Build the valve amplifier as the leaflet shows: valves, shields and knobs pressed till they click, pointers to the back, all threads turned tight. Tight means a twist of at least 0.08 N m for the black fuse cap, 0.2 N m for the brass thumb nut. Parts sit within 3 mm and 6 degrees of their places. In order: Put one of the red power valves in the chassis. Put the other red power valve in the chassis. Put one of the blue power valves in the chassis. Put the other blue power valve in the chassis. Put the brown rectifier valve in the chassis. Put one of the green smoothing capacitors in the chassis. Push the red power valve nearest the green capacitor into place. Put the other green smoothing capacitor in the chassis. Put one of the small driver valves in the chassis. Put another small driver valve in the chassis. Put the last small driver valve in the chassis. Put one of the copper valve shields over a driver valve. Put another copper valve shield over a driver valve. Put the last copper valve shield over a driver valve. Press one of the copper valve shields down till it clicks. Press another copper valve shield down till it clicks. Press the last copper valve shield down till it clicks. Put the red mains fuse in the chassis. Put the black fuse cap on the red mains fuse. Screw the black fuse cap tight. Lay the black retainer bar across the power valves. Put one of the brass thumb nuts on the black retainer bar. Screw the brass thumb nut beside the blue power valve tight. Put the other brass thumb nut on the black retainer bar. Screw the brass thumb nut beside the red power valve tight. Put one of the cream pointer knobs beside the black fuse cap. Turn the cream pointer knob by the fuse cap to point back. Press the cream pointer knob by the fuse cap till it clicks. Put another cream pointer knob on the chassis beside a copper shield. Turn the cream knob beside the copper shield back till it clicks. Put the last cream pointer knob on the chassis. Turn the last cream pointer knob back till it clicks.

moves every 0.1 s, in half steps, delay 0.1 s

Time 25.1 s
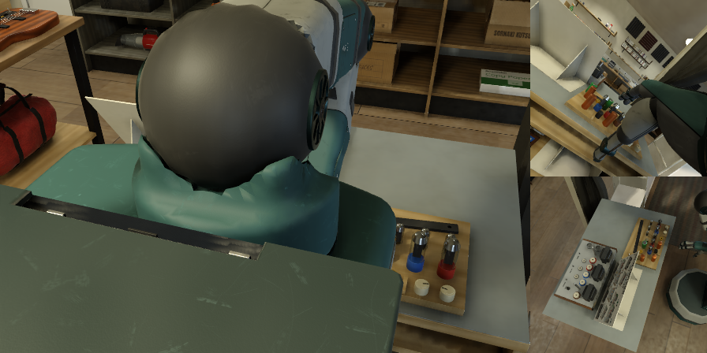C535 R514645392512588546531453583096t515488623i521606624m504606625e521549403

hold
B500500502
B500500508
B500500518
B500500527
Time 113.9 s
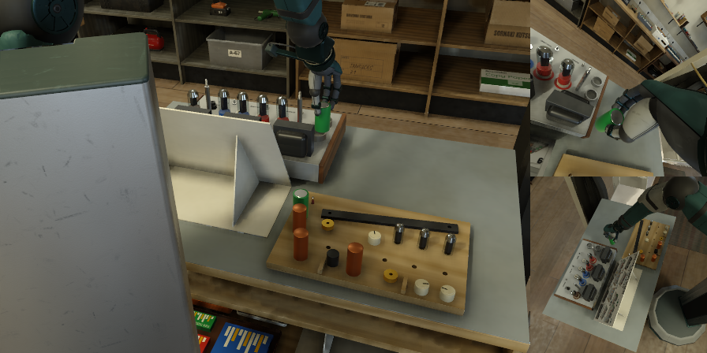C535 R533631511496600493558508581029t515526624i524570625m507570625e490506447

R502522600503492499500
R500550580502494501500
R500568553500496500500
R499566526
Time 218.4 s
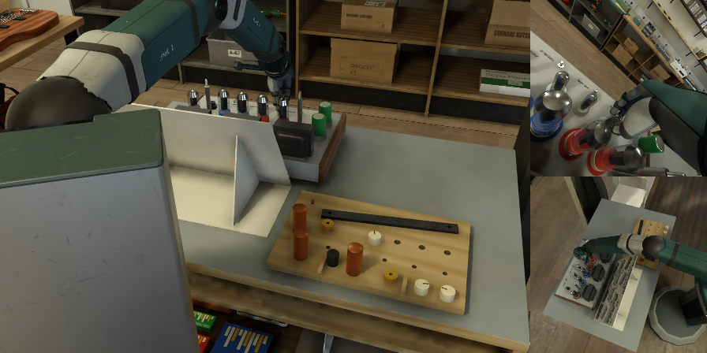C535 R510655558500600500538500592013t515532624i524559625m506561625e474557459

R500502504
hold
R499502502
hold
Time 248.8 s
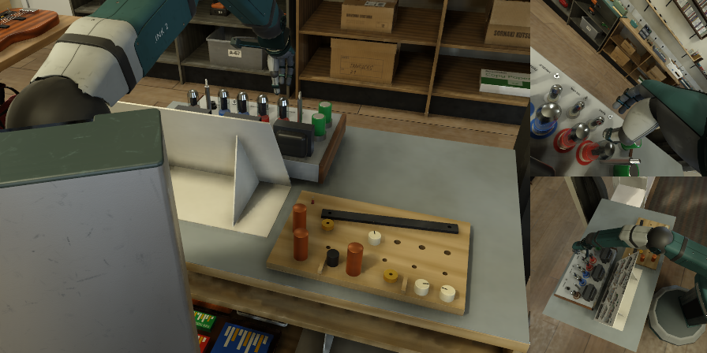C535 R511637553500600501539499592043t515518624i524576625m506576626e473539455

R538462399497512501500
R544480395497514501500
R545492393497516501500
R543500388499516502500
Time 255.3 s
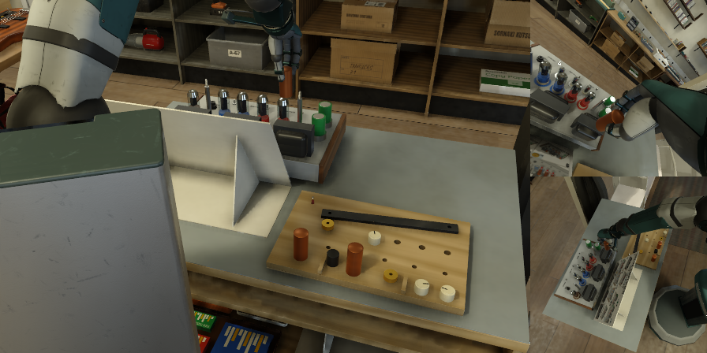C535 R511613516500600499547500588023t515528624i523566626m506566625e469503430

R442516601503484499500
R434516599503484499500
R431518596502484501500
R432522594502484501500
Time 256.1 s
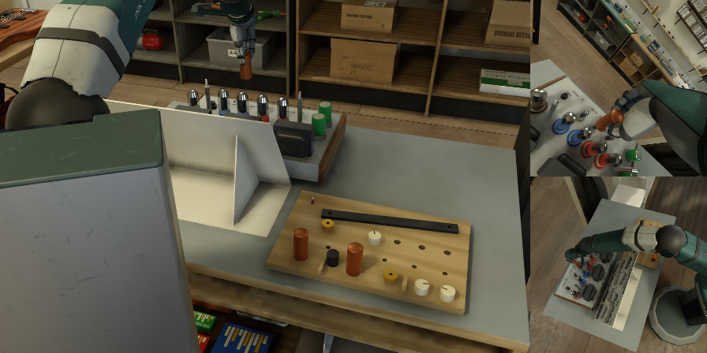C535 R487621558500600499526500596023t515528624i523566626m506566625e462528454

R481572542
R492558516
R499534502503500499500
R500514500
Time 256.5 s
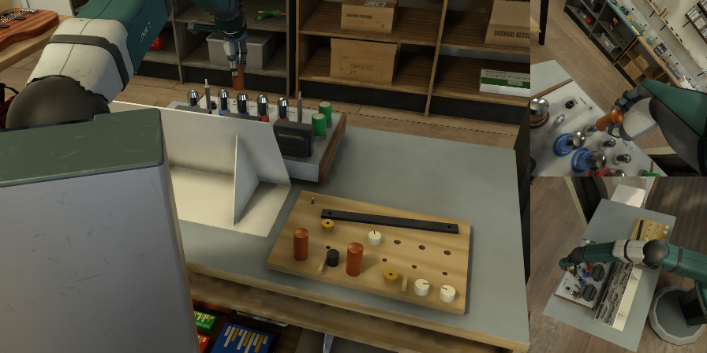C535 R482635568500600499523501597023t515528624i523566626m506566625e461545461

R500506500
hold
hold
hold
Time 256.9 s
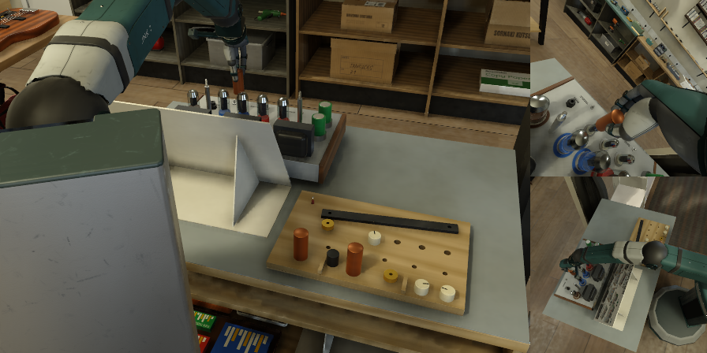C535 R482637568500600500523500597023t515528624i523566626m506566625e461546461

R502514501
R502532501
R502546501
R500552500
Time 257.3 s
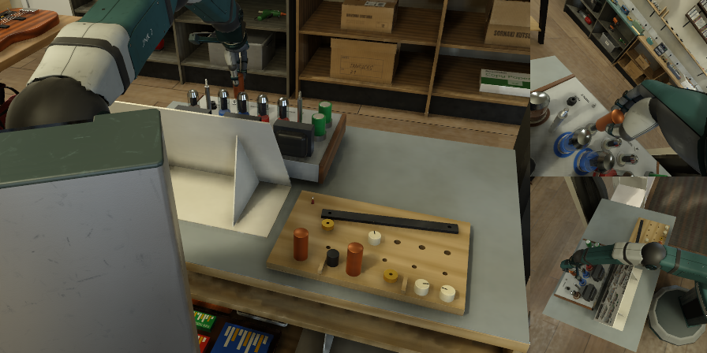C535 R483641568500600500523500597023t515528624i523566626m506566625e461549462

R500550500
R500542500
R500532500
R500522500
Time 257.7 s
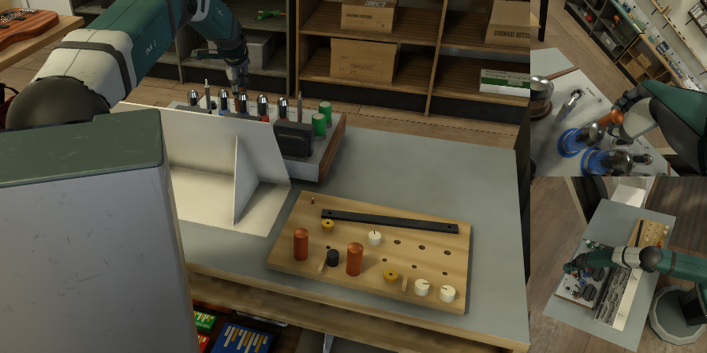C535 R483651568500600500523500597023t515528624i523566626m506566625e461557463

R500512500
R500508500
hold
hold
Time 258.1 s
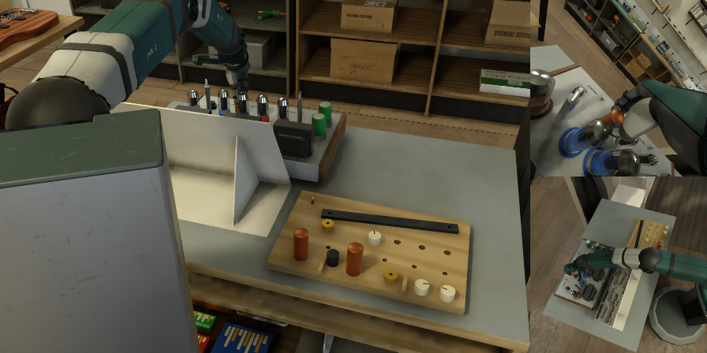C535 R483654568500600500523500597023t515528624i523566626m506566625e461559463

Rt499507498i500497499m500497499
Rt500502500i500499500m500499500
Rt500499500i500501500m500501500
Rt500497500i500503500m500503500
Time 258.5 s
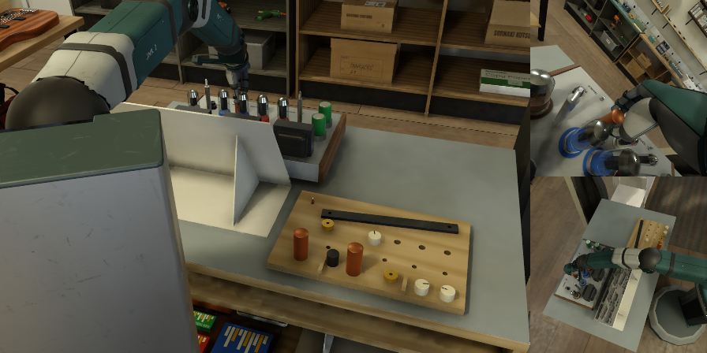C535 R483654568500600500523500597024t515527624i524566626m506566625e461559463

Rt500495500i500505500m500505500
Rt501494500i500506500m500506500
Rt501496500i500503500m500503500
hold
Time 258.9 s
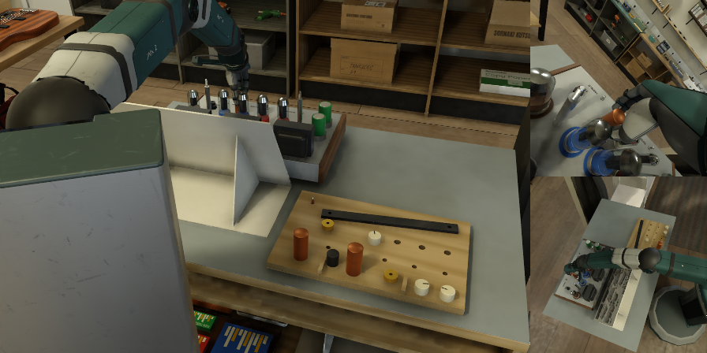C535 R483654568500600500523500597035t515522624i524572626m506572625e461560464

hold
hold
R500484500
R501464498t500496500i500504500m500504500
R502434490
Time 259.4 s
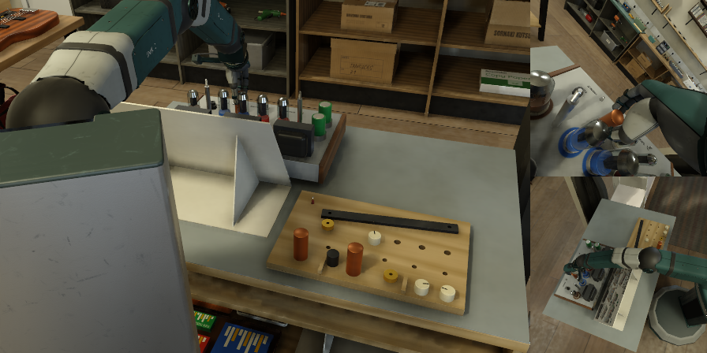C535 R483652568500600500523500597037t515521624i524573626m506572625e461559463

R506414478500502500500
R519416454500506500500
R534432432497508501500
R551452420497510501500
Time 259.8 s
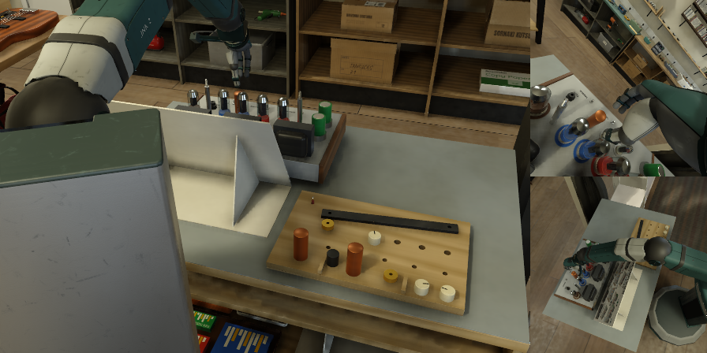C535 R485636561500600501526499597044t515518624i524576626m507576625e462541460

R562470419498512499500
R573484419500516500500
R580494423499516502500
R582500423497516501500
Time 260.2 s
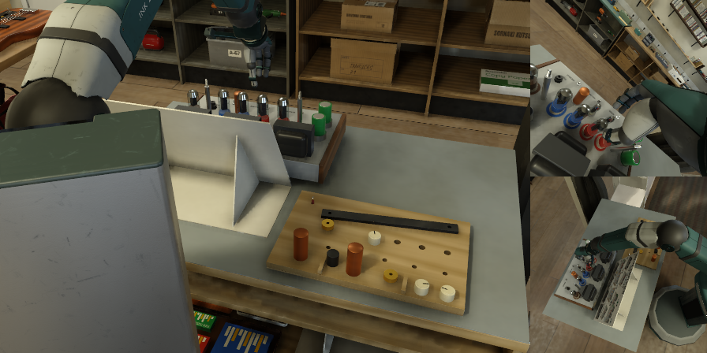C535 R499630544500600501535499594044t515517624i524576626m507576625e467525451

R582504423497518501500
R581506421500518500500
R576510416500518500500
R567514412498516499500
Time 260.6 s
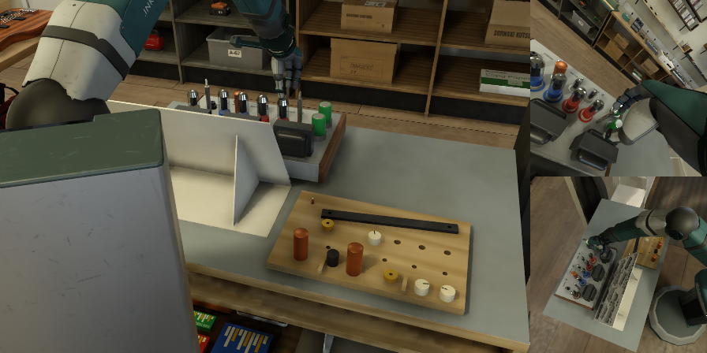C535 R515631528500600501547499588044t515517624i524576626m507576625e474519444

R557516405498516499500
R543518399500516500500
R527520394500516500500
R510520392498512499500
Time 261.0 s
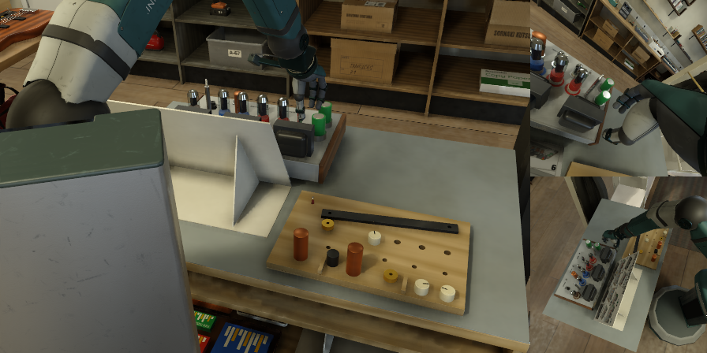C535 R525634508500600501558499582044t515517624i524576626m507576625e479514437

R495520392498510499500
R484522393497510501500
R476522394499510502500
R471520396500510500500
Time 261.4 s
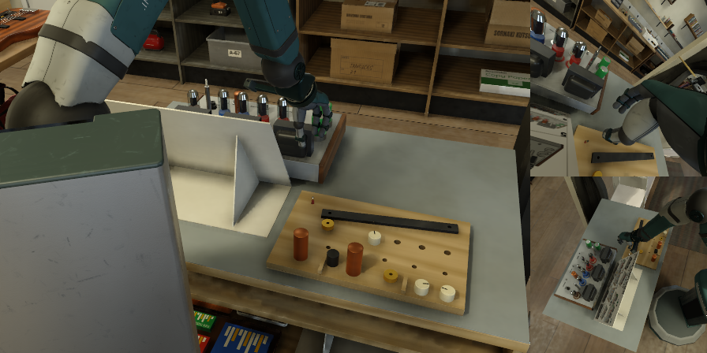C535 R523639485500600500564499577044t515517624i524576626m507576625e481509429

R469522395500510500500
R471522396497512501500
R474524395497512501500
R482528397498516499500
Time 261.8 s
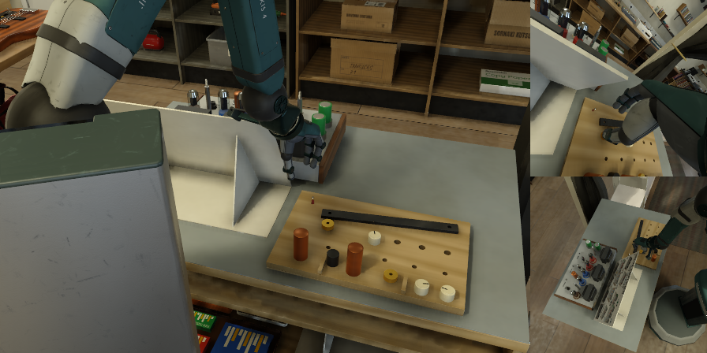C535 R516643463500600501570499571044t515517624i524576626m507576625e483506424

R490532398500518500500
R500536410499518502500
R507538428497516501500
R509538458498510499500
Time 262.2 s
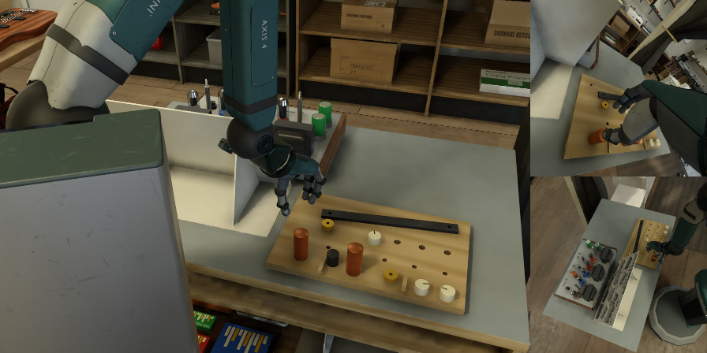C535 R514650443500600500579500562044t515517624i524576626m507576625e490509420

R506536483500504500500
R503524495
hold
R501502498500500500500
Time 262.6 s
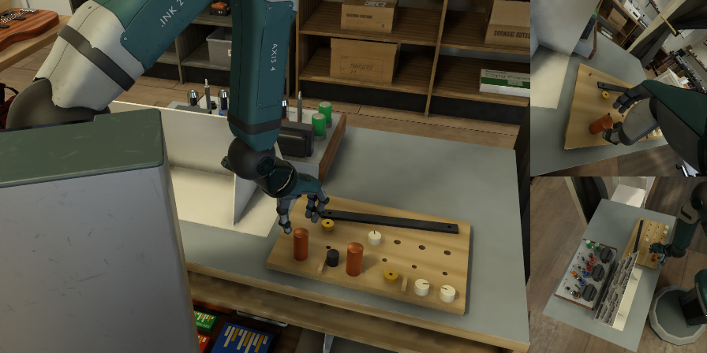C535 R515656440500600500581500559044t515517624i524576626m507576625e496515421

hold
hold
hold
hold
R500516500
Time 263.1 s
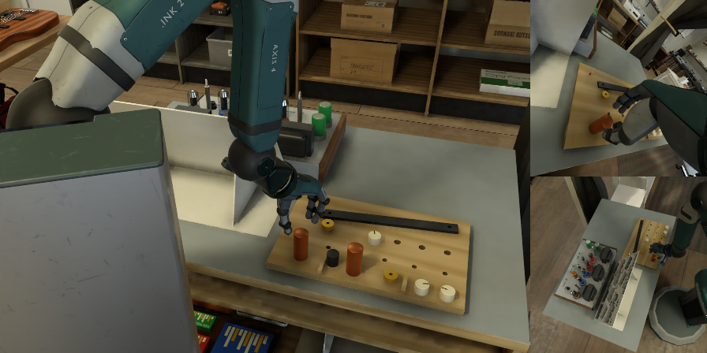C535 R515656439500600500581500559044t515517624i524576626m507576625e497516421

R500532500
R500542500
R502540501
R500528500
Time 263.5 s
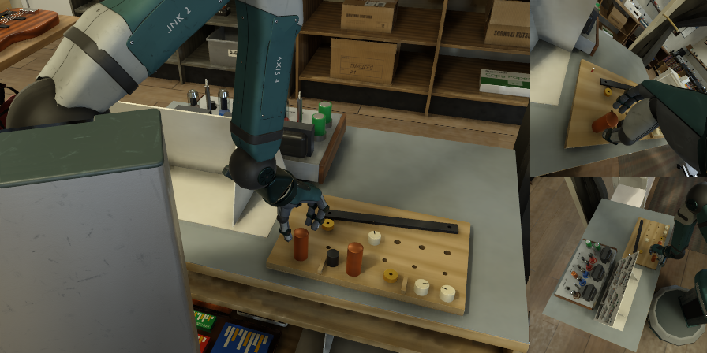C535 R515662440500600500581500559044t515517624i524576626m507576625e500521424

R500512500
hold
hold
Rt500507500i500493500m500494500
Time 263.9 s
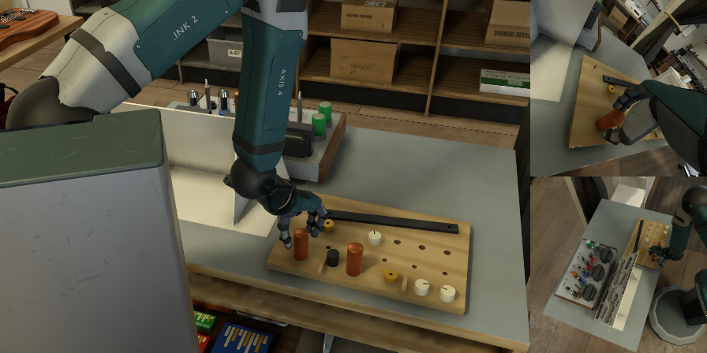C535 R515666440500600500581500559044t515517624i524576626m507576625e502525425

Rt500513500i500487500m500488500
Ri500488500m500488500
Rt500503499i500498499m500499499
Rt500506499i499498499m500499499
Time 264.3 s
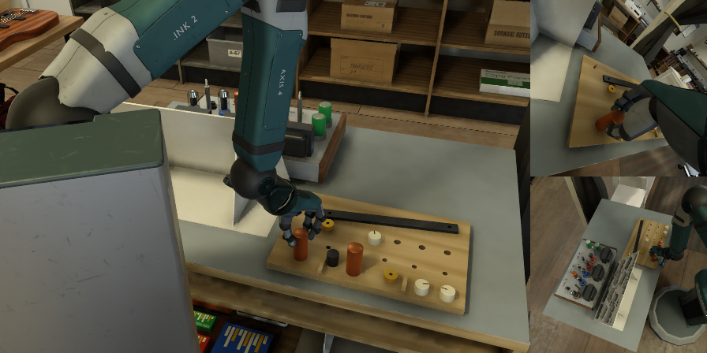C535 R515666440500600500581500559025t515526625i524566626m507566626e502525425

Rt501511497i499496498m500497498
Rt501509498
Rt501509498i499494499m500495499
hold
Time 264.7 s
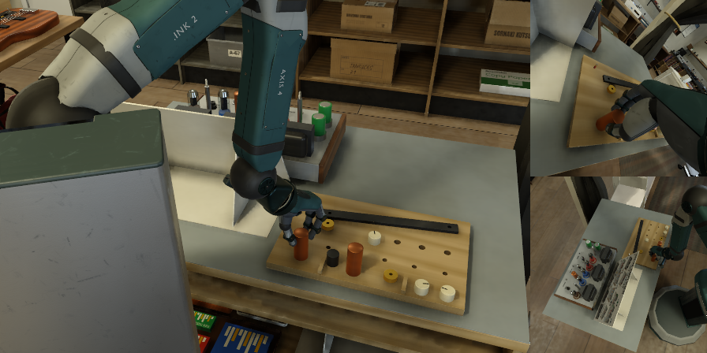C535 R515666439500600500581500559024t515528624i524567625m507567625e502525425

hold
hold
R499484502
R499464506500498500500
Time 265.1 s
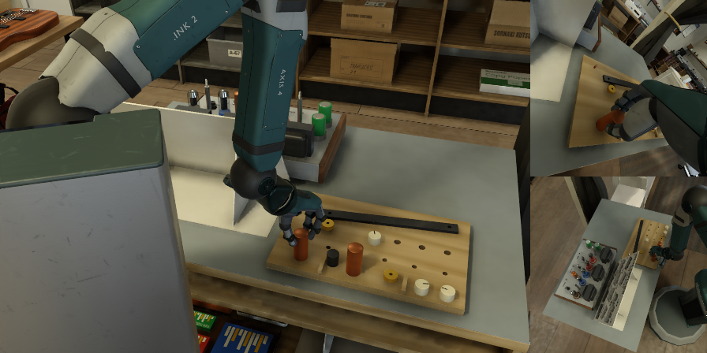C535 R515666439500600500581500559023t515528624i523566625m507567625e502525425

R497440525500494500500
R496424547500488500500
R497424569500484500500
R500432586500482500500
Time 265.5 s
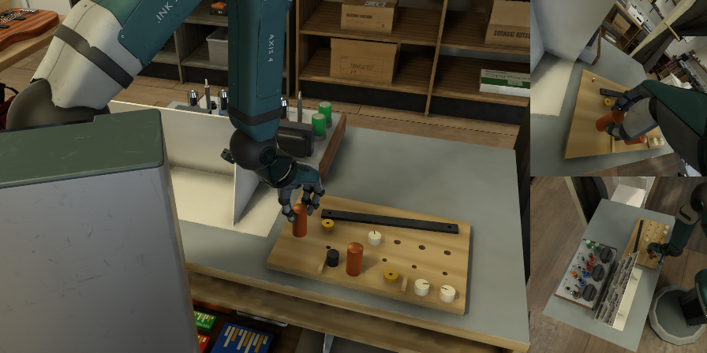C535 R515652446500600500577500564023t515528624i523566625m507567625e494514423

R504444597500482500500
R508452601500484500500
R511458604500484500500
R512462607500486500500
